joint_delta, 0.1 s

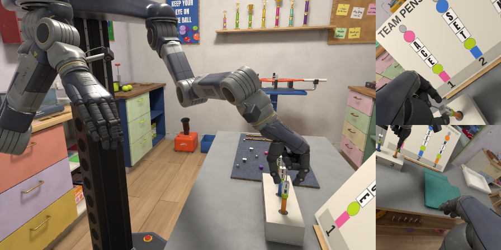R joints 82 29 -74 140 29 -104 18, 355 -240 249, 0 0 -100, 100 0 0, 96, tips 15 -12 123, 21 106 124, 4 106 125, -13 107 122, -28 104 102. L joints -21 54 -10 43 -22 -75 57, 668 22 139, 0 0 -100, -89 -45 0, 12, tips 15 -28 124, 15 -66 126, 6 -44 75, -10 -40 66, -22 -39 59. Torso joints 666. Base. Camera 826 -493 412, -64 72 -28, 75 66 -2

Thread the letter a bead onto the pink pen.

L504510504535505461476499t500501500i500500500m500500500r500500500l500500500 B500500500
